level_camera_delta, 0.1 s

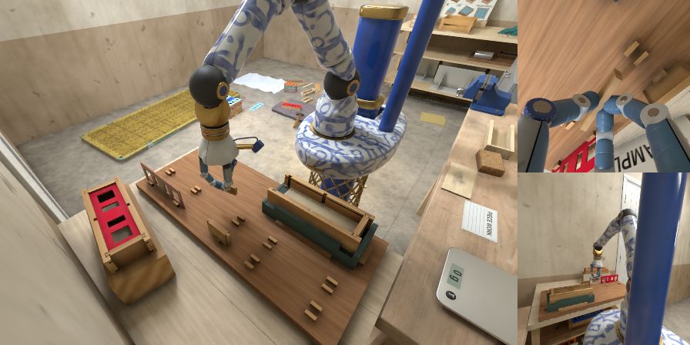R -95 424 451, 0 100 0, -48 0 -87, 2, tips 0 -13 145, 5 5 145, -6 5 144. Base. Camera 544, -1 65 76, 100 1 0

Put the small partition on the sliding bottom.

R528486493500481500518t500523486i475483477m524485479 B500500500
